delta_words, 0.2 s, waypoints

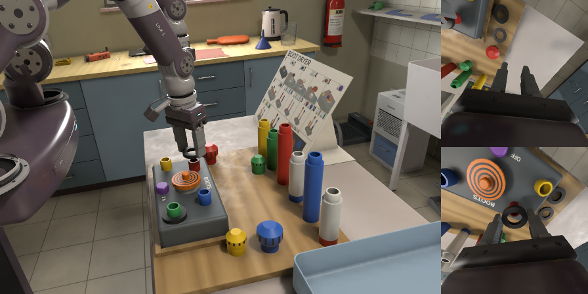R -101 396 765, 5 100 5, -77 0 63, 53. L -134 301 968, 0 100 -1, -46 1 89, 30. Base. Camera 538, -3 46 89, 100 7 0

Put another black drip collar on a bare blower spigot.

R down 14 near 1 close 6 L right 0
